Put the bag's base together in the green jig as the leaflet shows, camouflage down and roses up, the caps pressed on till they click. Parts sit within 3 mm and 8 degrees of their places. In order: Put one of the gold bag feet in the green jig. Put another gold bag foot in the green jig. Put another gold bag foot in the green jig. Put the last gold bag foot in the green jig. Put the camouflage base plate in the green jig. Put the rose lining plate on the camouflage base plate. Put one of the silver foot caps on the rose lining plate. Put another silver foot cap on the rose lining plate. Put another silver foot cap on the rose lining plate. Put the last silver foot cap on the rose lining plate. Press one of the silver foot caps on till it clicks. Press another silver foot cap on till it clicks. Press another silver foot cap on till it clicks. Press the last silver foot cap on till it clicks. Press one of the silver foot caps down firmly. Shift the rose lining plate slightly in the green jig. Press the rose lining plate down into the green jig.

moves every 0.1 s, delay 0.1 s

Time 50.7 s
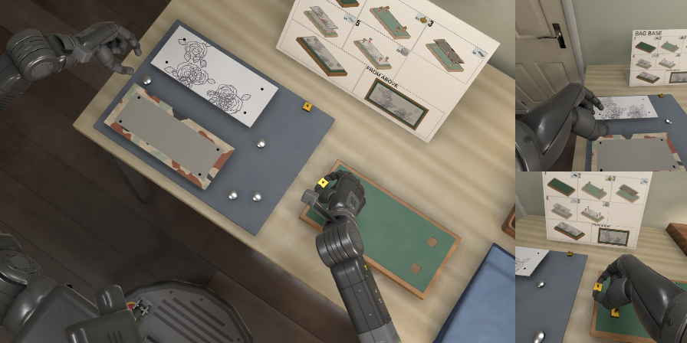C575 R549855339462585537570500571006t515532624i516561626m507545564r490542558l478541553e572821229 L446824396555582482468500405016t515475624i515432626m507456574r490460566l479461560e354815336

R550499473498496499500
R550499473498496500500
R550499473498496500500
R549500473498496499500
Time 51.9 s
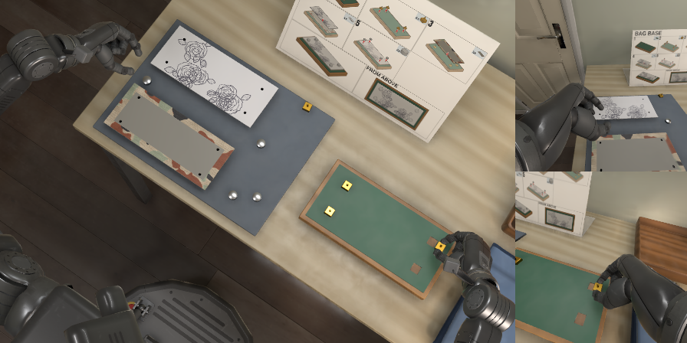C575 R610860306460589523558505581005t515532624i516561626m507545564r490543557l478542552e577810207 L446824396554582482468500405016t515475624i515432626m507456574r490460566l479461560e354816336

R504500497t501511497i501489496l500500499
R500499499t501510497i501490496
Rt501505498i501495498
R499499500m500500501r500500501l501500501
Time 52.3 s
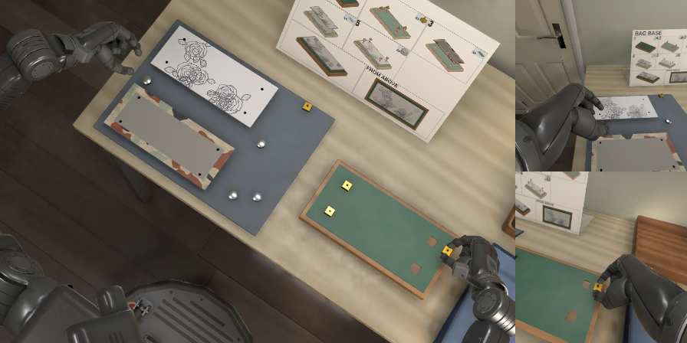C575 R612860305459588522557505582005t515532624i516561625m507545563r490543556l478542551e577811208 L446824396554582482468500405016t515475624i515432626m507456574r490460566l479461560e354816336

R494501505500501499500t501506499
R489503511501501499500m500500502l501499501
R486504513501501499500
R486504511501501499500
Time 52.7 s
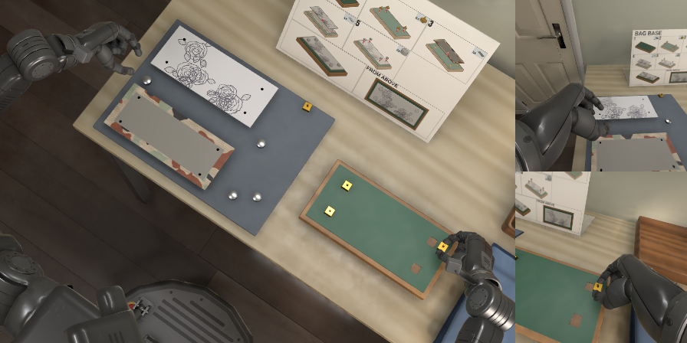C575 R609861308460589523558504582006t516532624i516561625m507545564r490543557l478541552e577811209 L446824396554582482468500405016t515475624i515432626m507456574r490460566l479461560e354816336

R491504506
R496505502501500500500
R499506500
R500505500
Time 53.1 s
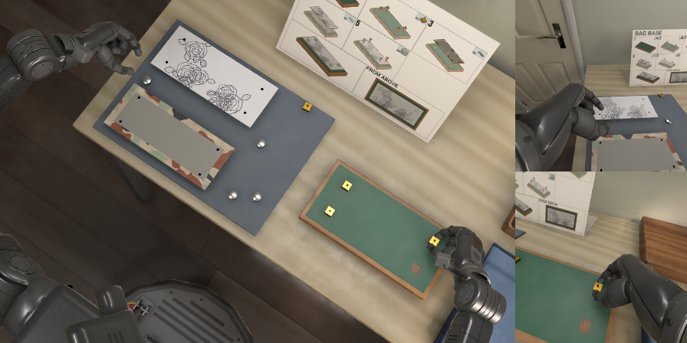C575 R606864311461589524558503581006t516532624i516561625m507545565r490543557l478541552e576812209 L446824396554582482468500405016t515475624i515432626m507456574r490460566l479461560e354816336

R500502501
R499500501501500500500t500504499i500495499r500499501l500500501
R500500499507500503500t500501500i500498500r500499500l500500501
R501501496512500506500t500499500i500501500r500501500l500500499e497508491
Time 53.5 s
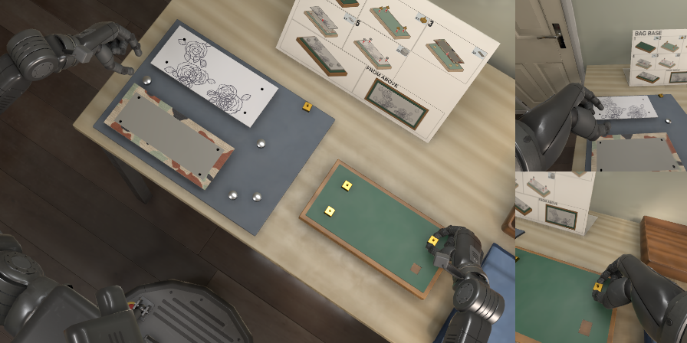C575 R606865311460588526558502581006t515532625i515561625m507545565r490542558l478541552e576813210 L446824396554582482468500405016t515475624i515432626m507456574r490460566l479461560e354816336

R502502496510500505500t500499500i500501500r500501499l500500499e497506492
Rt500498500i500502500
Rt499497500i500502500
Rt498494500i500505500m500500501r500499501l501500501
